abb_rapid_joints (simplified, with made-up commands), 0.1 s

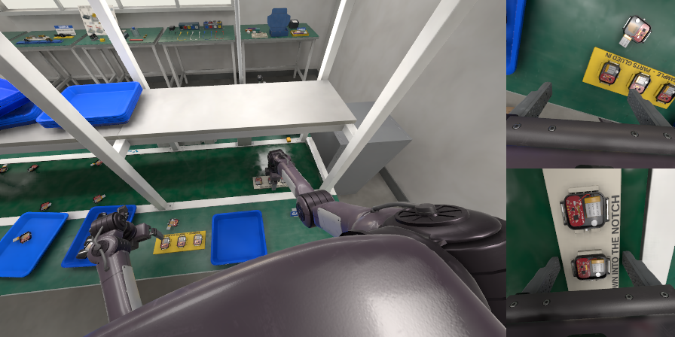R joints 30 6 6 38 -5 -68 101, 559 -305 11, -1 0 -100, -97 25 1, 91. L joints -3 -1 18 96 -10 -92 -8, 420 322 106, 0 0 -100, 0 -100 0, 110. Torso joints 874. Base. Camera 123 -26 825, 55 -21 -81, -35 -94 0
T_ROB_R: MoveAbsJ [29.6,5.9,6.3,37.8,-4.9,-67.9,100.9], v10, fine, tool0;
T_ROB_R: g_MoveTo 91.0;
T_ROB_L: MoveAbsJ [-3.4,-1.4,17.9,95.6,-10.4,-91.9,-7.6], v10, fine, tool0;
T_ROB_L: g_MoveTo 110.0;
Set_torso [874.0];
Set_base [0.0,0.0,0.0];

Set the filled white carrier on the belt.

T_ROB_R: MoveAbsJ [29.7,5.9,6.3,37.7,-4.9,-68.0,100.9], v10, fine, tool0;
T_ROB_R: g_MoveTo 95.7;
T_ROB_L: MoveAbsJ [-3.4,-1.5,17.9,95.7,-10.4,-92.0,-7.6], v10, fine, tool0;
Set_base [-0.1,0.0,0.0];
